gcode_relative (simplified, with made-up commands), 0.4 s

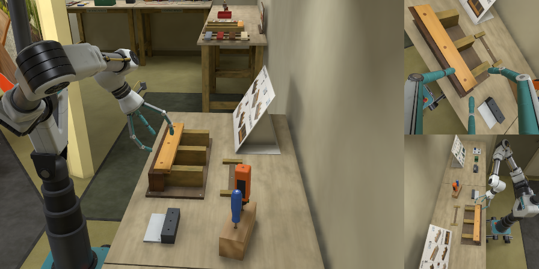R 424 -54 201, 46 16 -87, 45 -89 7, 93, tips 0 -54 199, 46 26 199, -46 26 199. Base. Camera 638 -1232 815, -5 89 -45, 100 4 -2

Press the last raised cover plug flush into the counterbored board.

G91 G1 X-1.3 Y0.5 Z23.5 A2.8 B-7.8 C0.1 S146.1
M100 (thumb) 0.0 -22.1 0.4
M100 (index) 19.0 10.9 0.6
M100 (middle) -20.1 11.6 0.5
